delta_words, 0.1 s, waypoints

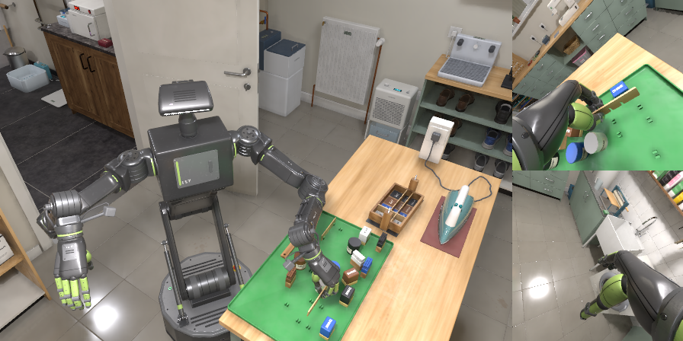R -435 907 620, 0 100 0, 20 0 -98, 96, tips 15 -12 123, 21 106 124, 4 106 125, -13 107 122, -28 104 102. L 217 1136 752, 0 100 1, -82 0 58, 0, tips 15 -39 123, 24 -53 125, 6 -54 125, -10 -43 56, -22 -42 51. Base. Camera 1256, 0 64 77, 100 0 0

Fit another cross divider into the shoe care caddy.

R left 3 down 2 near 3t500500500 L left 3 near 2 tipaway 0 open 1t501491497i499505498m500504498r500500500l501501501 B489522521
